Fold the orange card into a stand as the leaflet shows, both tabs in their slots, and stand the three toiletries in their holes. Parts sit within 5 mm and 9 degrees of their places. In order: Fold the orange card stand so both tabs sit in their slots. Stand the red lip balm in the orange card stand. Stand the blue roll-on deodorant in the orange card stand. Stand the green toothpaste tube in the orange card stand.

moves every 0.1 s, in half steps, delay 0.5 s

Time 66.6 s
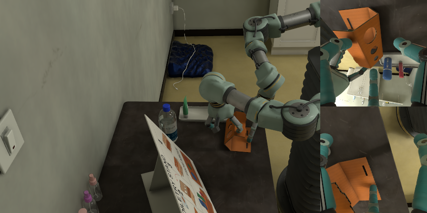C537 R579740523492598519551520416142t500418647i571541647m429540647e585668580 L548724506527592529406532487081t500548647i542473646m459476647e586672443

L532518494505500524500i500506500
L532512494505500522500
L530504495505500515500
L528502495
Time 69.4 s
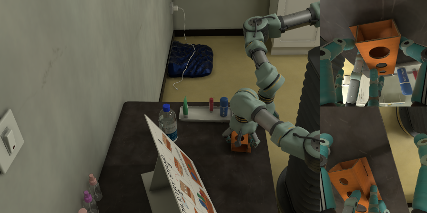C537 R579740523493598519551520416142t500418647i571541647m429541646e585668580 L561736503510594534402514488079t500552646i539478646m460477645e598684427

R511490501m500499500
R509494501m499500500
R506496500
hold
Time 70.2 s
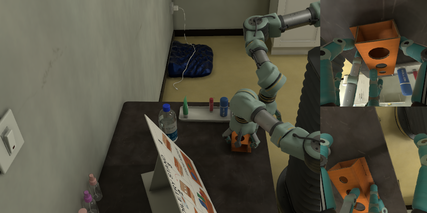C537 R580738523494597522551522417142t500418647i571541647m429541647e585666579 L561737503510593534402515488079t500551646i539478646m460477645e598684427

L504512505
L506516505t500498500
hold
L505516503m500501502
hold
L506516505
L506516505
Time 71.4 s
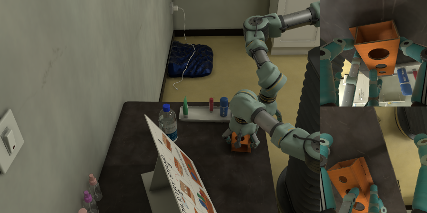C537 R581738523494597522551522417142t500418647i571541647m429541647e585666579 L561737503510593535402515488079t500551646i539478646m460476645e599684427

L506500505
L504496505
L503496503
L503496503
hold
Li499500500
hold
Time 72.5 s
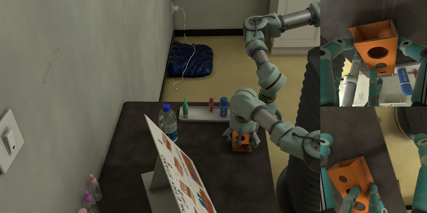C537 R581738523494597522551522417142t500418647i571541647m429541647e585666579 L562736503510594533402515488078t500550646i539478646m460477646e598683427

L499492503t500499500
Lt500499500i503498500m498499500
L501494502t500499500
hold
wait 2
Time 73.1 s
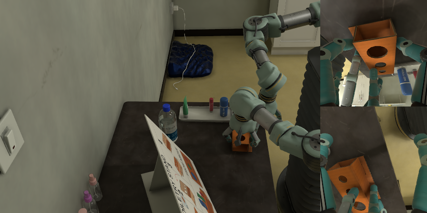C537 R580738523494597522551522417142t500418647i571541647m429541647e585666578 L561736503510594533402515488079t500549646i540477646m460477647e597683428

hold
R501498502 L500498500
hold
hold
hold
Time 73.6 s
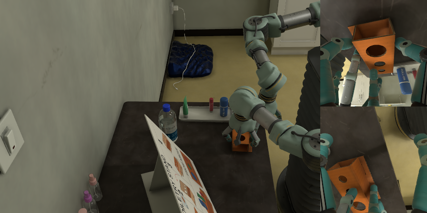C537 R580738523494597522551522417142t500418647i571541647m429541647e585666578 L561735503510594533402515488080t500549647i541476646m459476647e597683428

R503490501t500505500i497498500m503498500 L503494501
R505482503t500512500i490494500m510494500 L503490501
R509464501t500512500i490494500 L501480502
R511450507t500509499i491495499m509495499 L501470502
R510436520497500499500t500506500i491495500m509495500 L500456500
R511430543495500497500t500505500i490494500m509494500 L500444494498500501500
R509432570491500497500t500505500i490494500m510494500 L501436477492500502500
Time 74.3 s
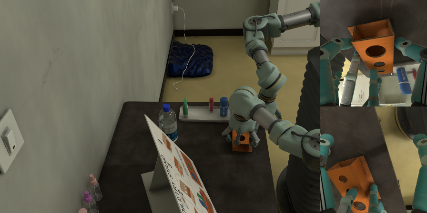C537 R580737523494597522551522417137t500424647i566538647m434539647e585665579 L561735503510594533402515488080t500549647i541476646m459476647e597682428

R510438598489500497500t500506500i490494500m509494500 L503436457488500502500
R508448619486500496500t500507500i490494500m510494500 L508440431480500504500
R510452631484502497500t500508500i490494500m510494500 L509446409475498506500
R509456636484502495500t500509500i490494500m510494500 L513450393471498509500
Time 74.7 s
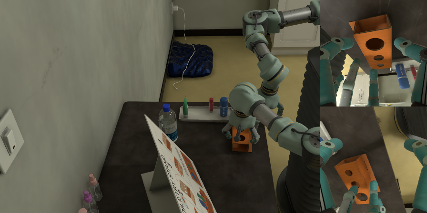C537 R582726527495598520551520416107t500436647i552530647m447531647e584659583 L560727502510594532402514487080t500549647i541476646m459476647e596679427

R509456636484500495500t500509500i489494500m510494500 L515452388469498510500
R508460625486500494500t500509500i489494500m511494500 L515456395471498509500
R507466609488500495500t500511500i495497500m505497500 L513462408475498506500
R505474582491500497500t500512500i496498500m505497500 L510472430480498504500
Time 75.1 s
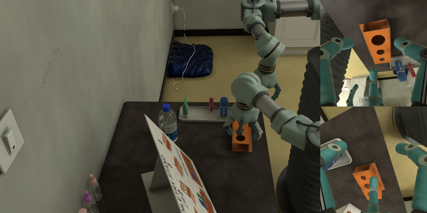C537 R583717547496599511551511415083t500445647i540523647m459523647e587654606 L561718489506598521402510485080t500549647i541476646m459476647e597669421

R503482556493500498500t500512500m503498500 L506482452486498502500
R501490531t500503499i493496498m507496498 L504490474
Rt500510497i484491494m517491494 L503494489496500501500
Rt500503499i497498499m503498499 L501496497
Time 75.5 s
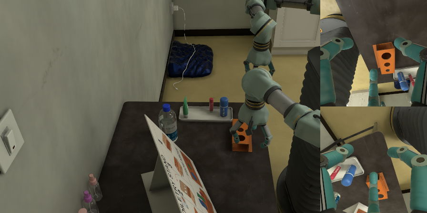C537 R585711566499600503551503414060t500456647i530517647m469518647e599652633 L563711473501600507401502483080t500549647i541476646m459476647e603659412

Rt500509499i493496498m507496498
Rt500498502i509505503m491505503
hold
hold
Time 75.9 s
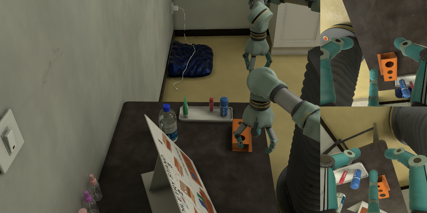C537 R585709573500600500551500414041t500466646i522513645m477513645e605651640 L563709466500600501402500483080t500549647i541476646m459476647e605655409

Rt500499500 B502502505
B508508519
B515515535
R498498492 B519518542
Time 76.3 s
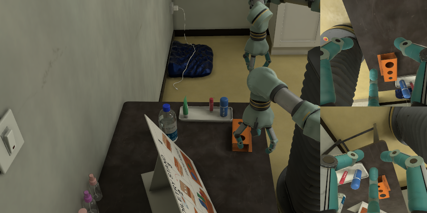C537 R585709573500600500551500414042t500469646i524514646m476514646e605651640 L563709466500600500401500483080t500549647i541476646m459476647e605655409

B516516536
B509509520
hold
hold
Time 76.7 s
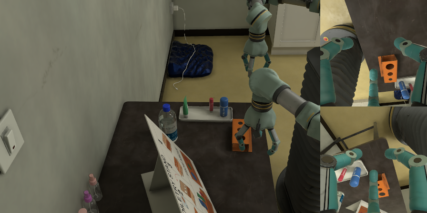C537 R578709563500600499557500418047t500468646i527516646m473516647e596651633 L564709455500600500403500476080t500549647i541476646m459476647e607655403

hold
hold
hold
hold
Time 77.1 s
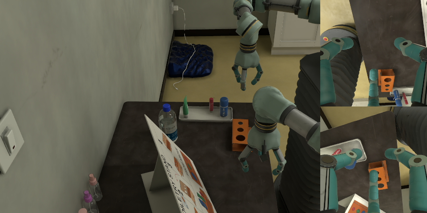C537 R572709552500600501561500421047t500468646i527516646m472516647e585651623 L563710444500600501404500471080t500549647i541476646m459476647e612655393

hold
hold
hold
hold
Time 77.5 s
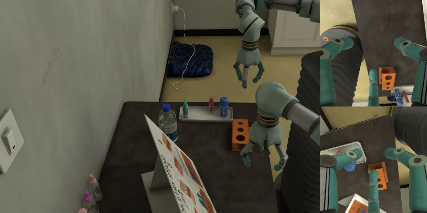C537 R573709554500600500561500421047t500468646i527516646m472516647e585651623 L564709446500600500404500471080t500549647i541476646m459476647e612655394

hold
R490498501
R477498501
R454498502500498500500
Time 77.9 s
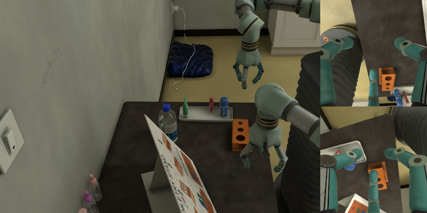C537 R573709554500600500561500421047t500468646i527516646m472516647e585651623 L564709446500600500404500471080t500549647i541476646m459476647e612655394

R434498502
R413500502500496500500
R400504502
R398516502501496502500
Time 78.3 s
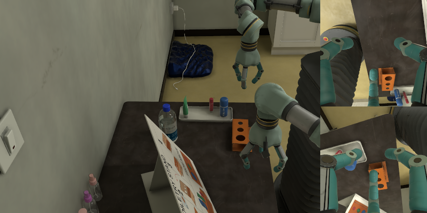C537 R571709554500600500561500421047t500468646i527516646m472516647e585651623 L564709445500600500404500471080t500549647i541476646m459476647e612655394

R403528503501496502500
R419542502501496502500
R435548501501496502500
R456544501
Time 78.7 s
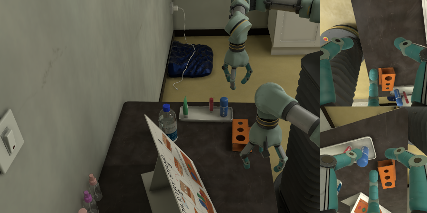C537 R555710554501600500562499422047t500468646i527516646m472516647e583650620 L564709445500600500404500471080t500549647i541476646m459476647e612655394

R473532500
R488518502
hold
hold
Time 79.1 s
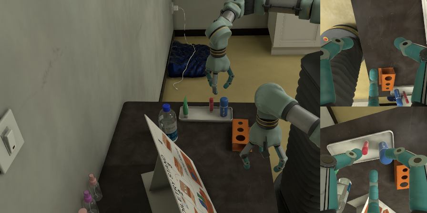C537 R541718555501600500564500423047t500468646i527516646m472516647e580652614 L564709445500600500404500471080t500549647i541476646m459476647e612655394

hold
hold
hold
R502504499t500505500i496498500m504498500
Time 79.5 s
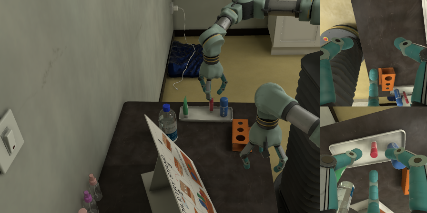C537 R538721555500600500565500424047t500468646i527516646m472516647e579655612 L564709445500600500404500471080t500549647i541476646m459476647e612655394

R502512499
R501524497t500505500i496498500m504498500
R503532497t500505500i496498500m504497500
R503536497t500504500i496498500m504497500
R503534497t500504500i496498500m504497500
R502526499t500504500i496497500m505498500
R503518501t500504500i496497500m505498500
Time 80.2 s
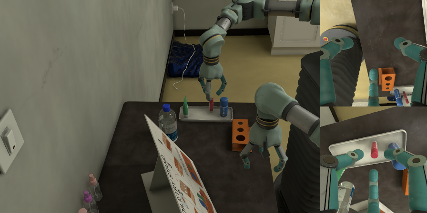C537 R538722554500600500564500424040t500473646i524514646m476514647e579656612 L564709445500600500404500471080t500549647i541476646m459476647e612655394

R503508501t500504500i496497500m505498500
Rt500504500i496498500m505497500
R503500501t500504500i496498500m504497500
Rt500504500i496498500m505497500
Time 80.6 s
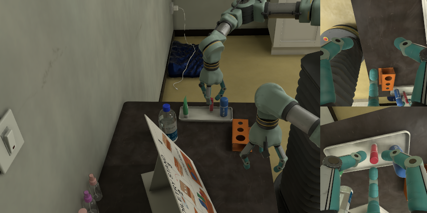C537 R538729554500600500565500424029t500478646i520512647m480511647e579660611 L564709445500600500404500471080t500549647i541476646m459476647e612655394

Rt500505500i496497500m505497500
Rt500499500i500500499m505497500
Rt500502499i496498498m503498498
Rt500506497i492495496m507496496
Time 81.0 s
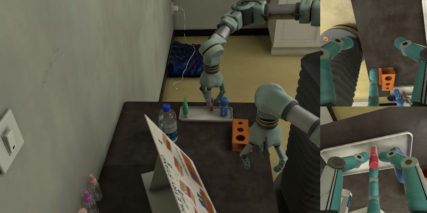C537 R538731554500600500564500424018t500483646i515509647m486508647e579661611 L564709445500600500404500471080t500549647i541476646m459476647e612655394

Rt500508496i491495495m507496495
Rt500507497i492495496
hold
hold
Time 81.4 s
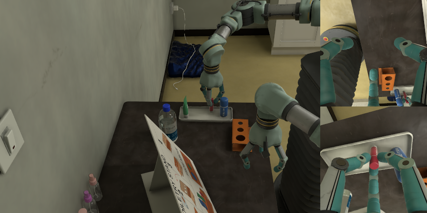C537 R538731554500600500565500424014t500484647i514508647m489506648e579661611 L564709445500600500404500471080t500549647i541476646m459476647e612655394

R502490499
R501482497
R502472487
R502466472
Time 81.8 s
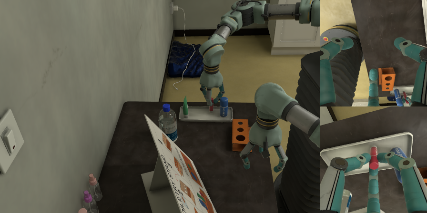C537 R538731554500600500564500424012t500486646i513508646m490506646e579661611 L564709445500600500404500471080t500549647i541476646m459476647e612655394

R502460447
R503460424
R512464404i493493496m505498498
R522468397
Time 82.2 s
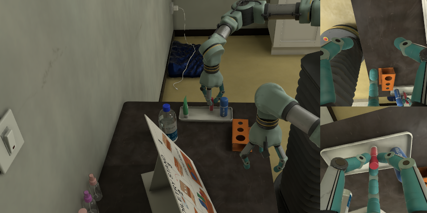C537 R538730554500600500564500424012t500486646i513508646m490506646e578660610 L564709445500600500404500471080t500549647i541476646m459476647e612655394

R544472405
R565474419
R586476440i493492495m505497497
R597480455
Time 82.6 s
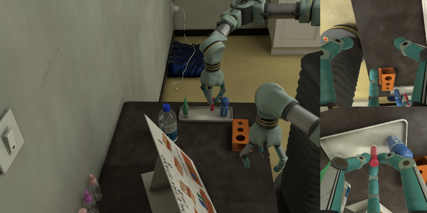C537 R538723544500600500565500424011t500485647i513509646m491505646e575657602 L564709446500600500404500471080t500549647i541476646m459476647e612655394

R591488469t500508496i493491495
R573496479
R547502490i492491495
R526506496
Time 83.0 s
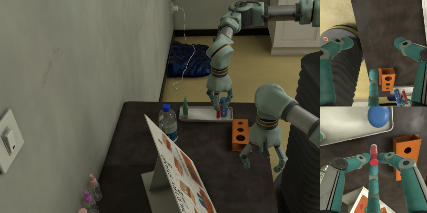C537 R546719527500600501564501424011t500485647i513508647m491505646e572655592 L564709445500600500404500471080t500549647i541476646m459476647e612655394

R512504498t500509496m505497497
R506502500
Ri491491495
Ri491490494
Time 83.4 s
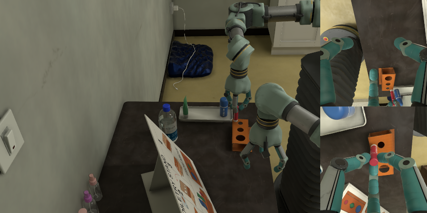C537 R561717521500600501564501424011t500485647i513508646m491505646e572656591 L564709445500600500404500471080t500549647i541476646m459476647e612655394

hold
Ri490490494m506497497
R501500504t501510495
R501502504
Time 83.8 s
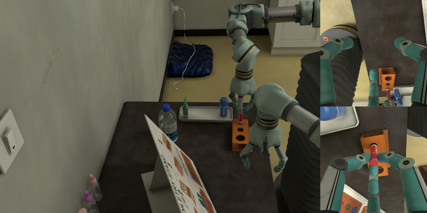C537 R562718521500600500564500424011t500485647i513508646m491505645e572657590 L564709445500600500404500471080t500549647i541476646m459476647e612655394

R501506504
R501508502
R501508502
R503506501m505497498
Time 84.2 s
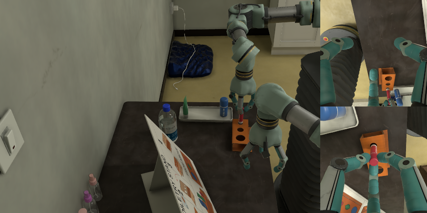C537 R562718521500600500565500424011t500485647i513507646m491505645e572657590 L564709445500600500404500471080t500549647i541476646m459476647e612655394

hold
hold
hold
R501502502
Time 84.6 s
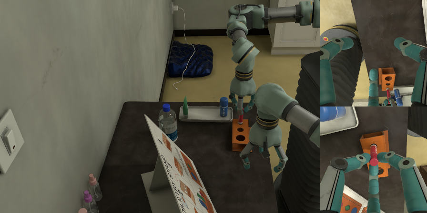C537 R562720521500600500564500424011t500485646i513508647m491505645e572658591 L564709445500600500404500471080t500549647i541476646m459476647e612655394

R501508502
R501518502t501510495i490489493m504497498
R503526503
R503530503
R503530501
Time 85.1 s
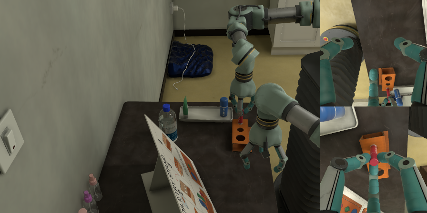C537 R562721521500600500564500424011t500485646i513508647m491505646e572658591 L564709445500600500404500471080t500549647i541476646m459476647e612655394

R501524502
R503520501
R503512501
R503506501
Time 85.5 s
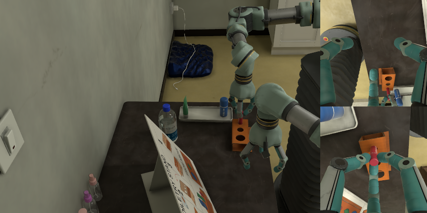C537 R562724521500600500565500424011t500485646i513507647m491505646e572661591 L564709445500600500404500471080t500549647i541476646m459476647e612655394

R501502502
hold
hold
Rt500505498i495494497m501498499
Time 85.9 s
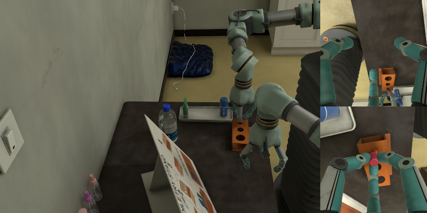C537 R562729521500600501565500424011t500485646i513507646m491505646e572664590 L564709445500600500404500471080t500549647i541476646m459476647e612655394

Rt500499500i500500501m501500500
Rt500499500i501501500m499501500
Rt500498500i502501500m497502500
Rt500497500i503501499m496502500
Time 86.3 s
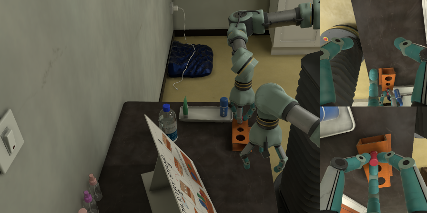C537 R562729521500600500565500424012t500485647i514508646m491505646e572664590 L564709445500600500404500471080t500549647i541476646m459476647e612655394

Rt500492499i507504499m491505500
Rt500485500i513508500m484509501
Rt500480500i517510500m480512500
hold
Rm491505500
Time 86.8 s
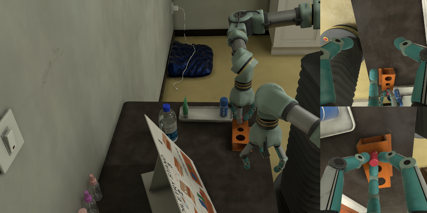C537 R562730521500600500565500424017t500482647i516509647m488507646e573664590 L564709445500600500404500471080t500549647i541476646m459476647e612655394

Rt500498500i503502500
hold
R503496501
hold
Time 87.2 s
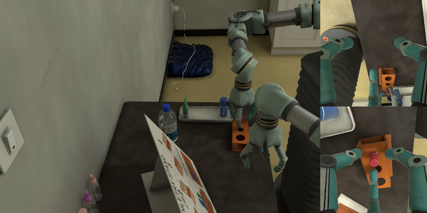C537 R562730521500600500565500424057t500462647i531518646m470518646e573664590 L564709445500600500404500471080t500549647i541476646m459476647e612655394

R503492501
R503486501
R501474504
R499460509
R492450521
R485444538
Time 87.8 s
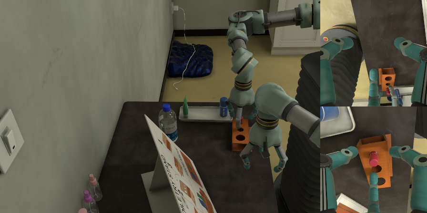C537 R562729521500600500564500424063t500460647i534520646m466520647e573664590 L564709445500600500404500471080t500549647i541476646m459476647e612655394

R473448561
R462458581
R456474593
R456486593
